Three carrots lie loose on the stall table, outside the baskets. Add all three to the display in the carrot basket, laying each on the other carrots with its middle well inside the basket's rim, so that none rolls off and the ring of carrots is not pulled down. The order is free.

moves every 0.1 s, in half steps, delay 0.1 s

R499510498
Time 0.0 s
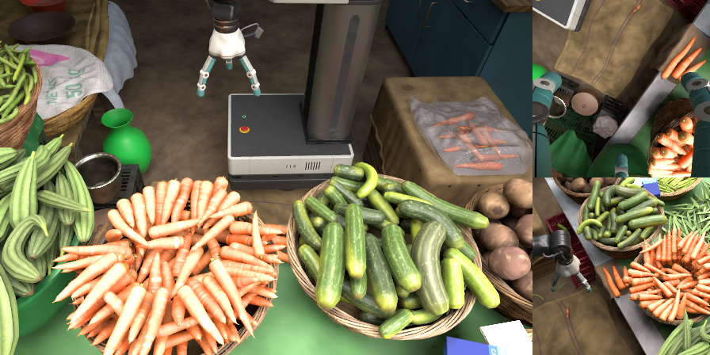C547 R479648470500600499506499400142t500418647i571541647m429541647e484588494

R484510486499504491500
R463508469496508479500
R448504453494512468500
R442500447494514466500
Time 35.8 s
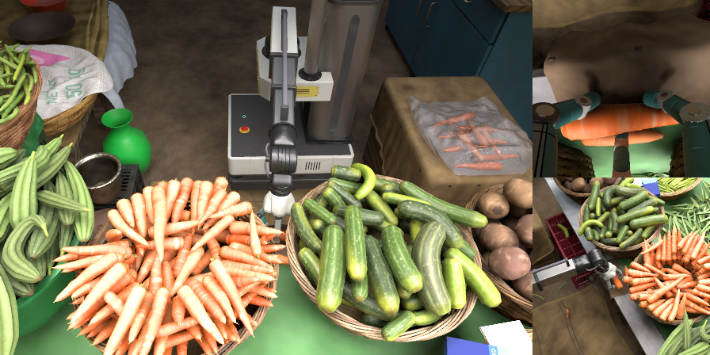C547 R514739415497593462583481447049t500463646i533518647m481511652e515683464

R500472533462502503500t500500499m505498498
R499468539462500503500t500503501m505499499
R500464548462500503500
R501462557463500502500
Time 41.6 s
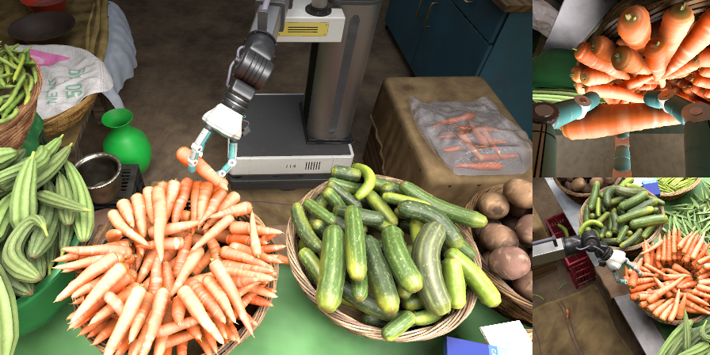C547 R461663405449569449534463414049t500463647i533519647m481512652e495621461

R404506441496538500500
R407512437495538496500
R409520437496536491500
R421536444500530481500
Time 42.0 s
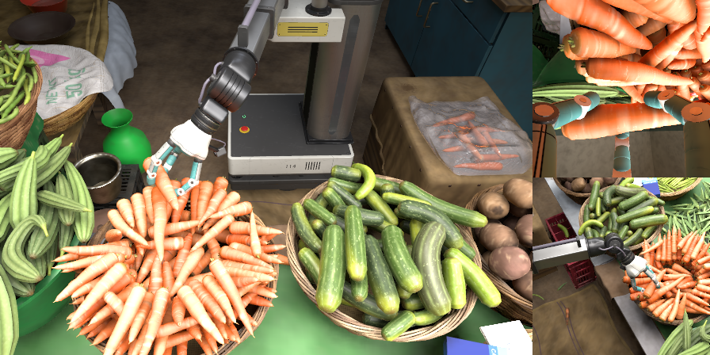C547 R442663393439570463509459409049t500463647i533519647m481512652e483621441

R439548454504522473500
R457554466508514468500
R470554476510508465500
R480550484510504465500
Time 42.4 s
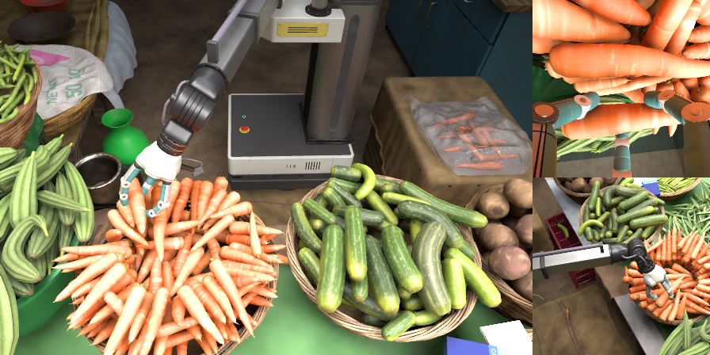C547 R433671386451583473490464407049t500463647i533519647m481512652e467622427

R488544489510502467500
R490538492509500470500
R492534495509500473500
R493530497507500478500
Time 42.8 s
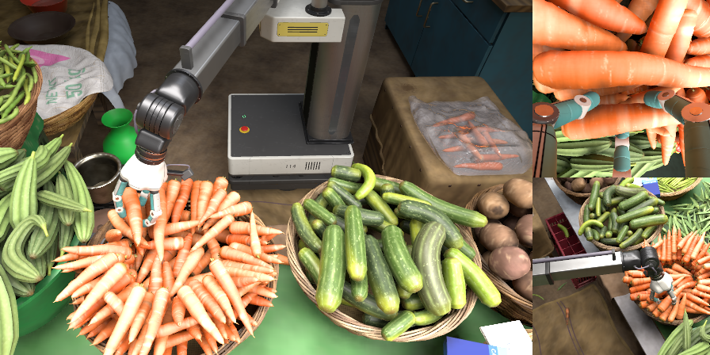C547 R431677384470593479483473405049t500463647i533519647m481512652e455621421

R496526498505498482500
R498520497502498489500
hold
hold
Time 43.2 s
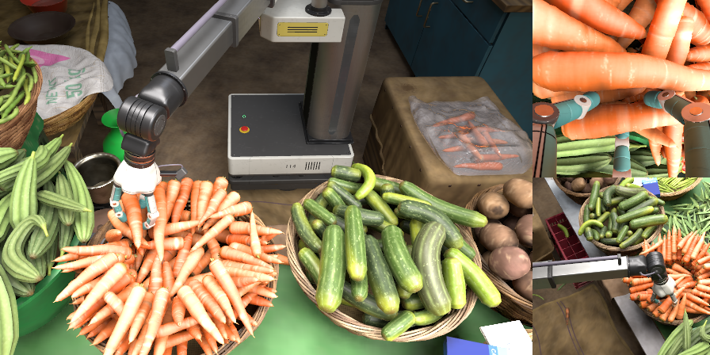C547 R431679384478596481481477405049t500463647i533519647m481512652e451621420

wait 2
R496518498503500493500
R494520499504500488500
R493520497503500491500
hold
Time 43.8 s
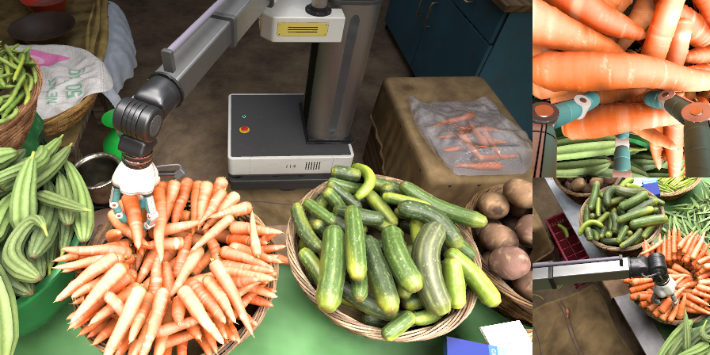C547 R431679384483597483480479404049t500464646i533519647m481512652e447622419

hold
Ri499501500
Rm503498499
Rm501499500
Rt500499500i500499500m499500500
Ri501500500
Rt500498500m499500499
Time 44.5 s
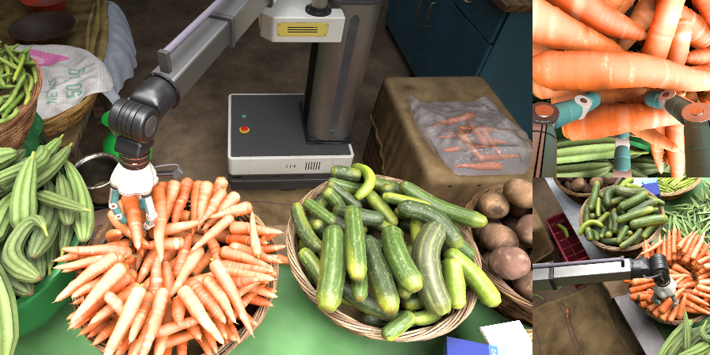C547 R431680384483597483480480404051t500464646i534519647m480513652e447622418

Rt500498500i501501500m499501499
Rt500495500i503502500m497502499
Rt500491501i506504500m497502498
Rt500487501i507504500m496501497
Rt500487501i505503500m496501497
Rt500488500i502501500m495501497
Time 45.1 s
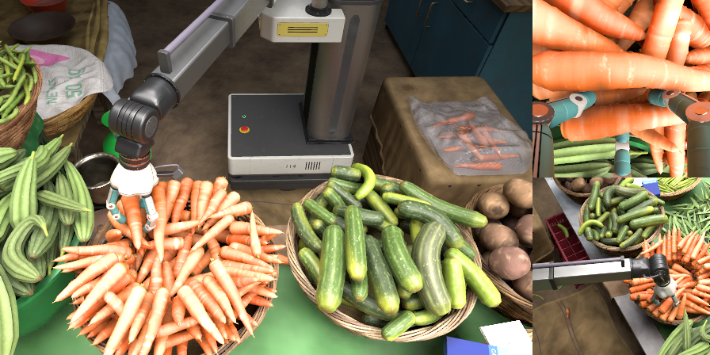C547 R430680384483597483480480404062t500457646i540523647m477515649e447622418

Rm494503498
R501512502499500503500t500491500i499499500m492504499
R506506501495502515500t500494500i498499499m492505499
R508498502491502527500t500496501i497499500
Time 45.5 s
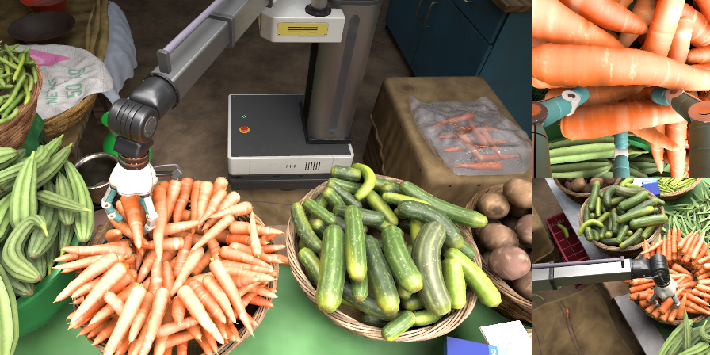C547 R430679384481597483481479404073t500449646i540523647m470518647e449622419

R514490503488500534500t500498501i497498500
R515484505488498536500t500501500i497498500
R520478509488496536500t500507500
R528474513488492536500t500508500i497499500
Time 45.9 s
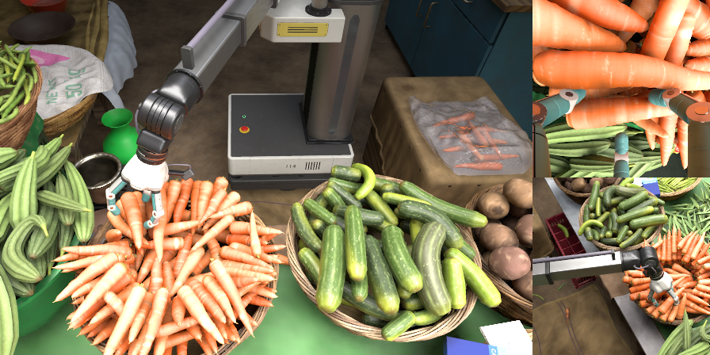C547 R433674385460588475487468406075t500447647i537521647m466520646e464622426

R542470521490488535500t500507500i498499500
R553470527490484533500t500505500
R570476538494476528500t500504500
R583482544497470521500t500503500
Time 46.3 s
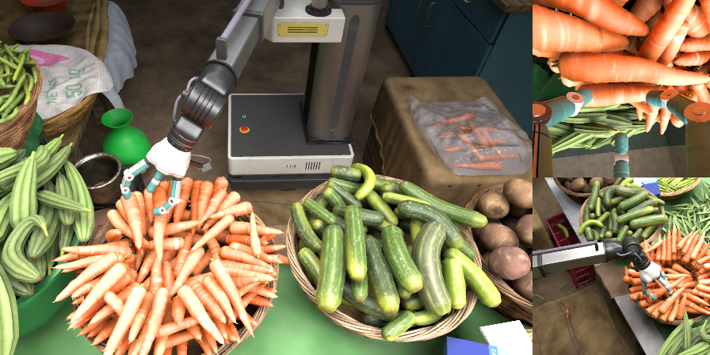C547 R442666390443574464505460409068t500455647i535520646m465520646e482622438

R590492551498468516500t500503500
R592500554500466512500t500503500
R594508556502464506500
R594510556502462503500
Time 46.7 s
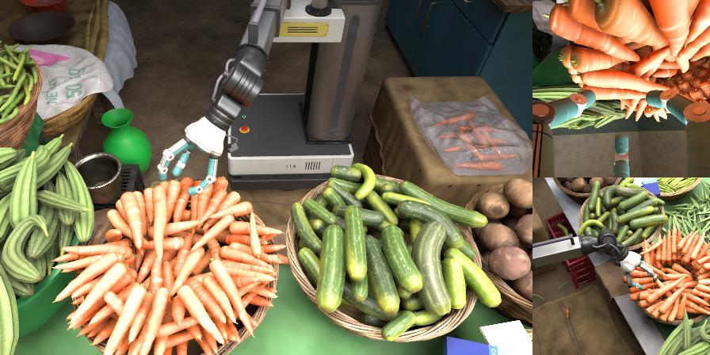C547 R460662400445568451530461413065t500459647i535520646m465520646e497622458

R592510557503462501500
R592512557503462501500
R590510558500462500500
R590510558500460500500
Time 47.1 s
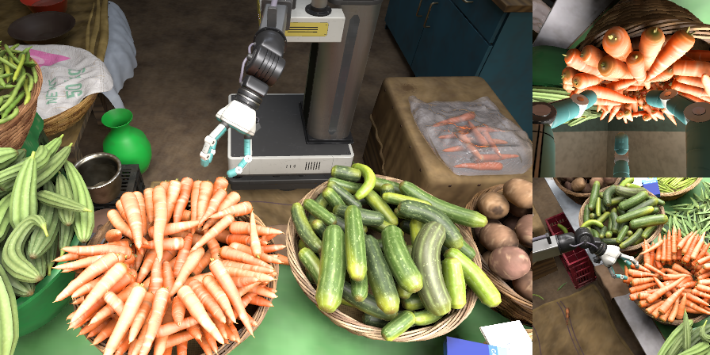C547 R480662412459568439553463423065t500460647i535520646m465520646e506621477

R590510558500460500500
R590510558498462501500
R589508557498462501500
R586508556498464501500
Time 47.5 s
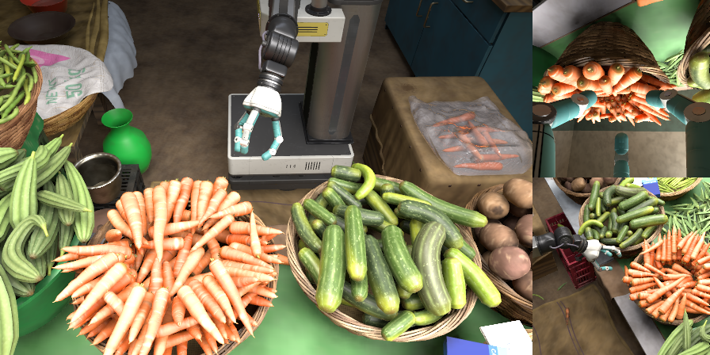C547 R499662424477567430572463441065t500460647i535520646m465520646e514622494

R576506548500466500500
R564506540501472497500
R536508522502482499500
R514508507
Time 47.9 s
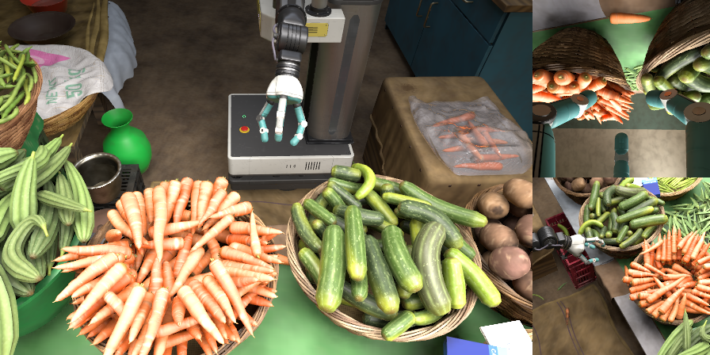C547 R515661434492567426583463458065t500460647i535520646m465520646e518621505

hold
hold
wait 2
R497510499
R497518499e508510505
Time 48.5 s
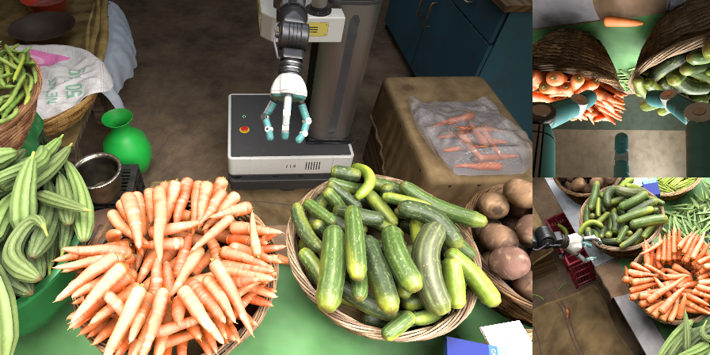C547 R516662434493567426583463459065t500460647i535520646m465520646e518621505

R496528498e508520505
R498538497e508532505
R499546498e509538503
R499556498e509544503
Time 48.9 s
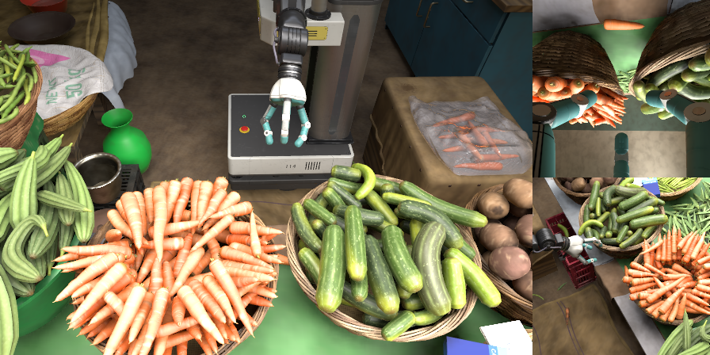C547 R516667434493567426583463459065t500460647i535520646m465520646e518627505

R499564498e509548499
R499570498e508548497
R499564498e507548500
R498562497e508546502
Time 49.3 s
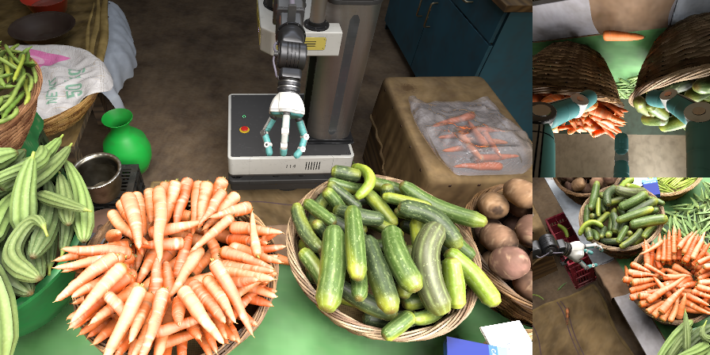C547 R516678434493568427583464458065t500460647i535520646m465520646e518637504

R497560499e508546505
R497564499e508546502
R499562498e508546502
R498562497e508546502
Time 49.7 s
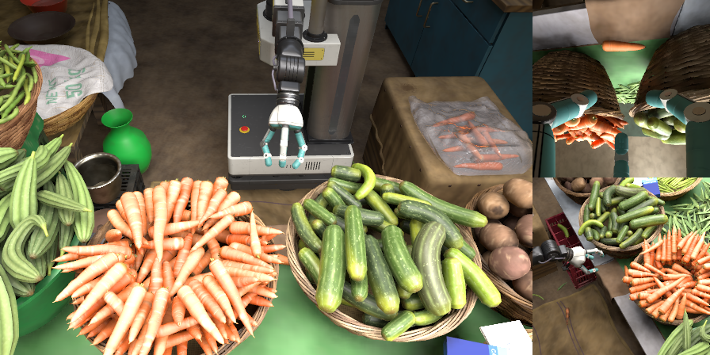C547 R516688434493568427583464458065t500460647i535520646m465520646e518647504

R499562498e508546502
R499562498e507546503
R499562498e508546505
R499560498e508546505
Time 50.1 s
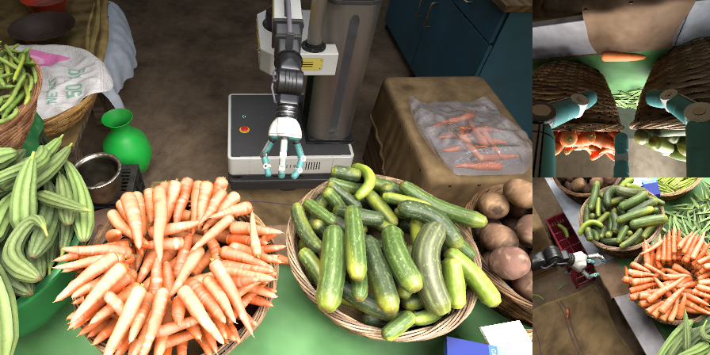C547 R516698434493568427583464458065t500460647i535520646m465520646e518657504

R499562498e507546503
R499560498e507546503
R497562499e507546503
R497562499e507546503
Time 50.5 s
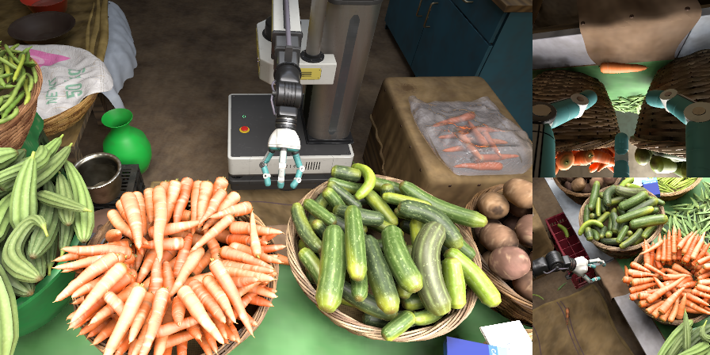C547 R516708434493568427583464458065t500460647i535520646m465520646e518667504

R499562498e507546503
R499562498e508546502
R499562498e507546503
R499558498e506546506
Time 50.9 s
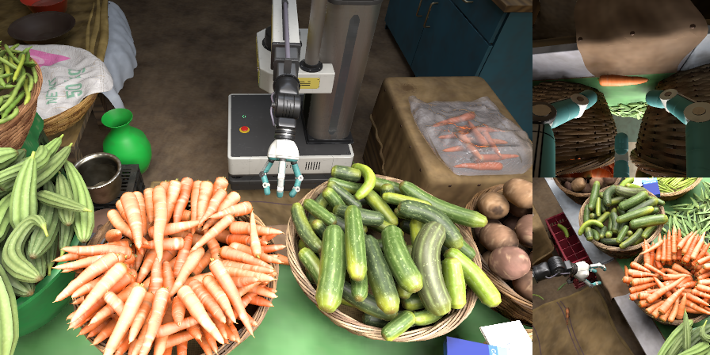C547 R516718434493568427583464458065t500460647i535520646m465520646e518677504

R499548498e507546510
R499536498e508534509
R498524501e507518507
hold
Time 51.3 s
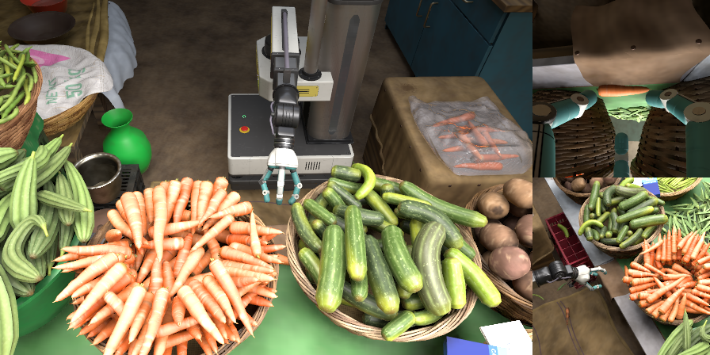C547 R516724434493567426583463459065t500460647i535520646m465520646e519684505

hold
R499508498
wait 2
R499508472499502498500t500503500i498499500m502498500
R497506444499506498500
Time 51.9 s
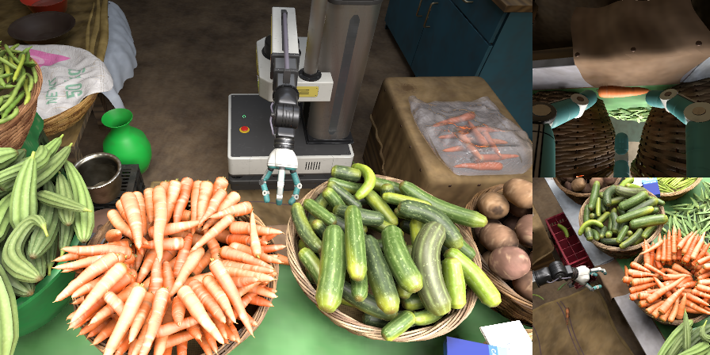C547 R516724434493567426583463459065t500460647i535520646m465520646e519684503

R496510417499508498500t500508498i491494498m509494498
R496514405503510498500t500502500i498499500m502499500
R495524396509510496500t500504499i496498499m504498499
R496532398517510494500t500499501i502501501m498501501
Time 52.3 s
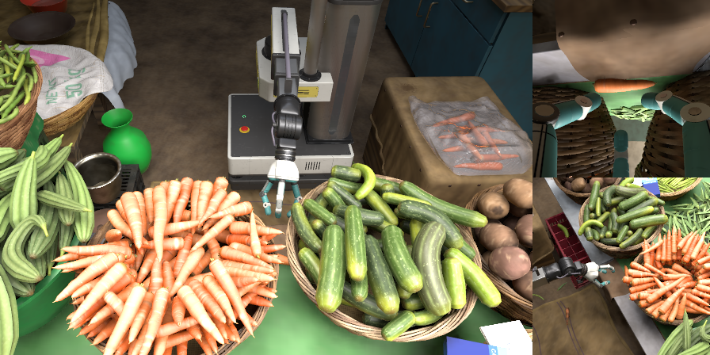C547 R515725417490568427580462454053t500465646i530517646m471517646e520684484

R496544412525508491500
R496552431531506489500m498501501
R496552453534504490500t500499500
R497550469537502490500
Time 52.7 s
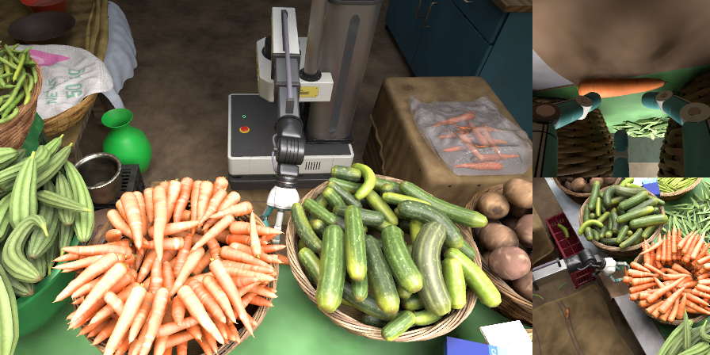C547 R515733401491581442575467443055t500465647i531518647m469518647e518684460

R498546482537500490500
R499542487537500490500
R499538491537500490500
R500532496533498493500
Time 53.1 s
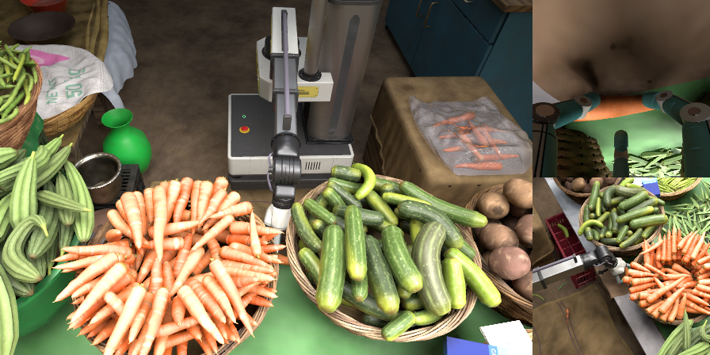C547 R515740398496593464573478436056t500464647i531518647m469518647e515684444

R499522498523498495500
hold
hold
hold
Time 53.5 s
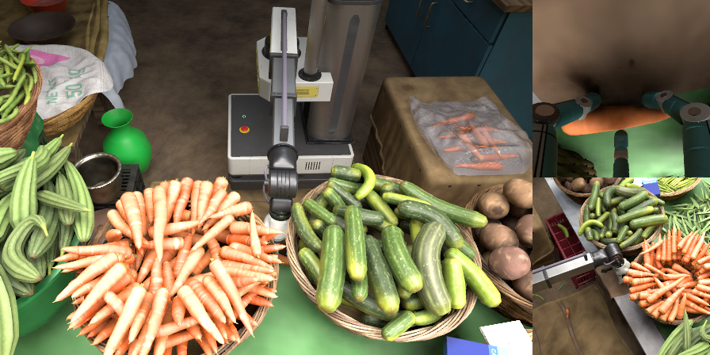C547 R514743398499597477573485434055t500465646i531518647m469518647e514684438

R499510498i497498500m506497500
Rm505498501
Rt500505501m505498502
Rt500507501m504497501
Rt500508501m504497501
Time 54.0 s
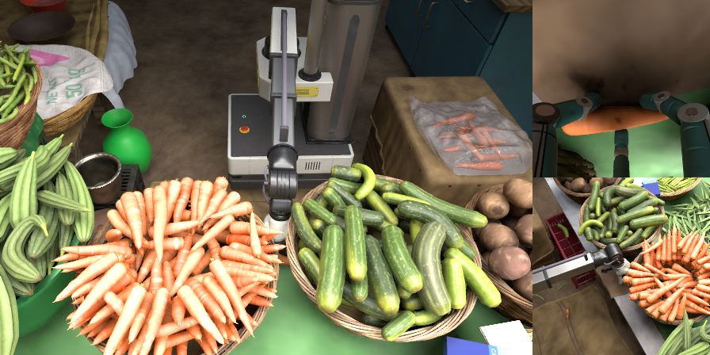C547 R514743398499597477573485434048t500467647i528516646m474516648e514684438

Rt500506500m505497501
Rt500502500m505497501
Rt500496499
Rt500492499m506496500
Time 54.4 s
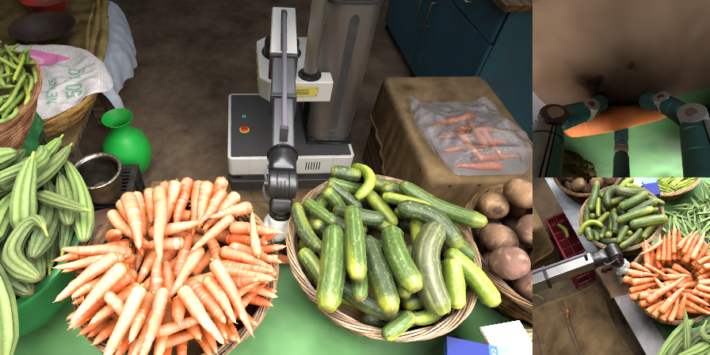C547 R514743398499597477573485434041t500473647i528516646m478513650e514684438

Rt500493498m506496499
Rt500491499i499501500
R498510501t500493500i498502500
R498508501498500501500t500497501i497502500
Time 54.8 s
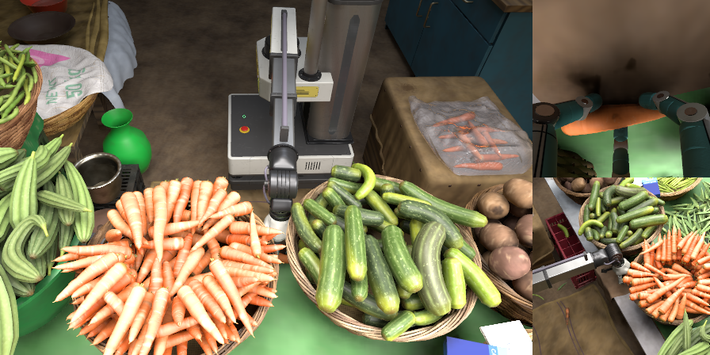C547 R515743398499597476573485434045t500464645i529516647m480510650e514684438

R500502504487500506500t500504502i496502500
R501494509473500510500t500506502i496501500
R501484521466500510500i496500500
R501480531465498508500
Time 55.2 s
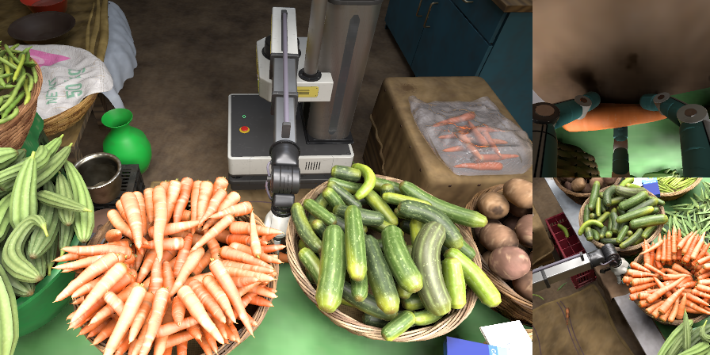C547 R515741399495594465574480436045t500465648i527518647m480511650e517684448

R501476542465496508500
R502472554465494508500
R502468570465492508500
R504468583467492507500
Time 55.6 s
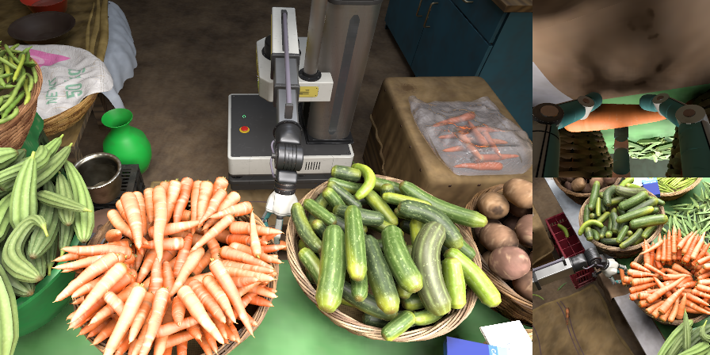C547 R515733408491582443577470444044t500466648i527518647m480512650e519684472

R502472592473492506500
R500476593477490505500
R501484585483492504500
R502492573489494502500
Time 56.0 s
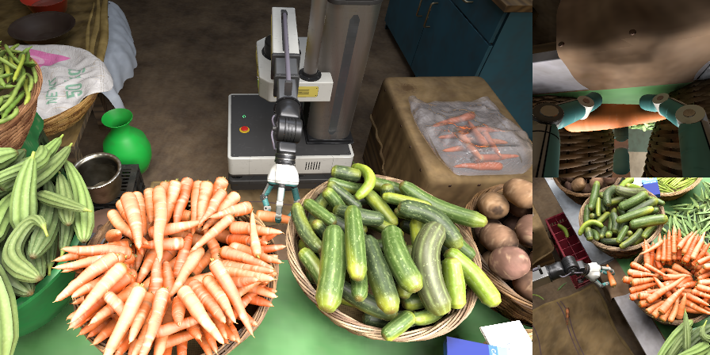C547 R515726427492569428582464456044t500466648i527518647m480512650e519684498

R501500542496496500500
hold
hold
hold
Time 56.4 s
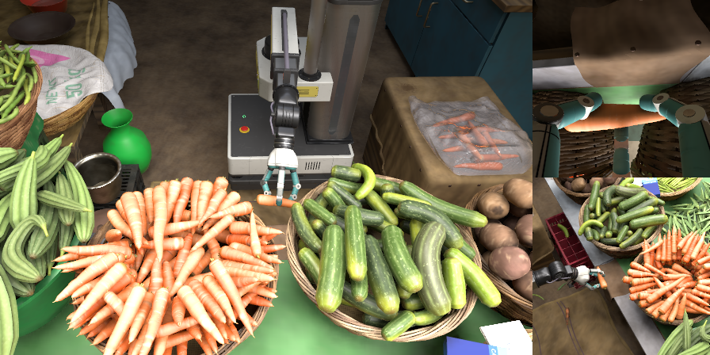C547 R516724434493567426583463459044t500466648i527518647m480512650e519684505

R499508498500500500500
R499504498
R499494498e507488503
R500484500e507476503
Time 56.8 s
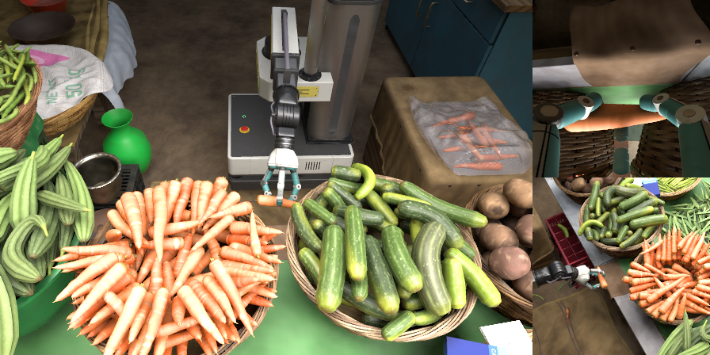C547 R516723434493567426583463459044t500466648i527518647m480512650e519683505

R498474501e507466503
R497466499e508460505
R499456498e506454506
R499448498e508452509
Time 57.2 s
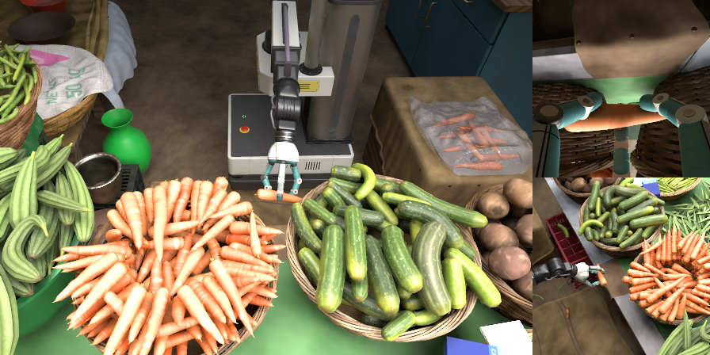C547 R516715434493566426583463459044t500466648i527518647m480512650e519675505

R499448498e508452509
R499452498e506452506
R499454498e508454505
R499454498e508454505
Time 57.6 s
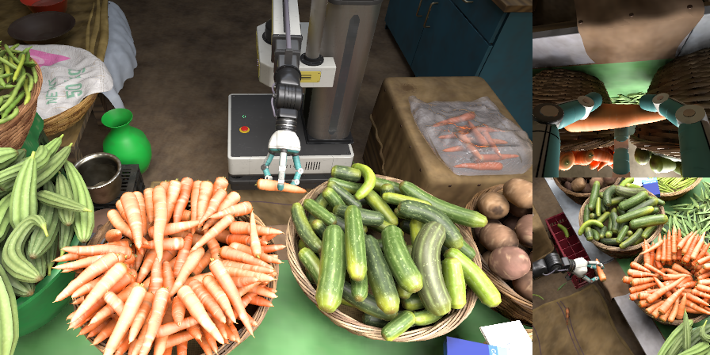C547 R516704434493565425583462460044t500466648i527518647m480512650e519665506

R497456499e508454505
R497452499e506454506
R499452498e509454506
R499452498e508454505
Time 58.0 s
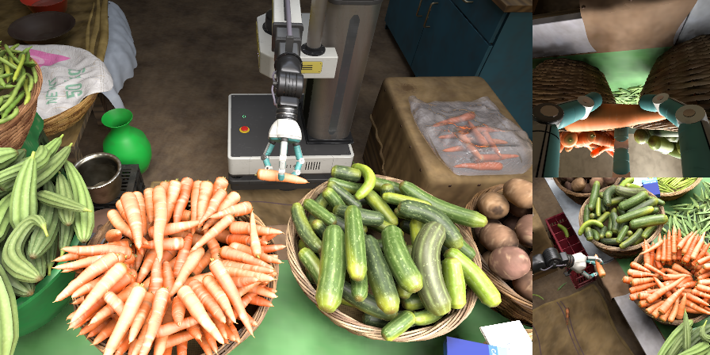C547 R516694434493565424583462460044t500466648i527518647m480512650e519655506

R499454498e508454505
R497454499e508454505
R499456498e508454505
R499454498e508454505
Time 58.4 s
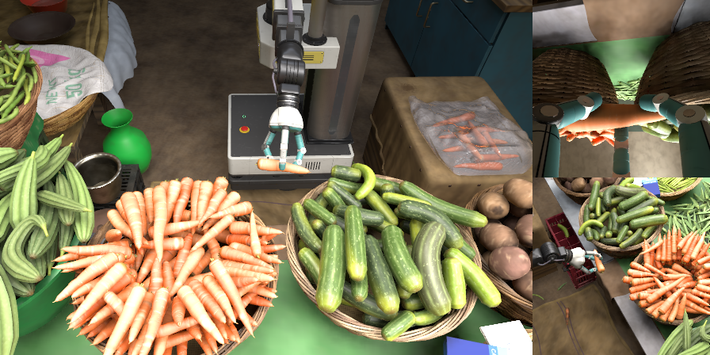C547 R516684434493565425583462460044t500466648i527518647m480512650e519645506

R499456498e508454505
R497456499e508454505
R499454498e508454505
R499454498e509454506
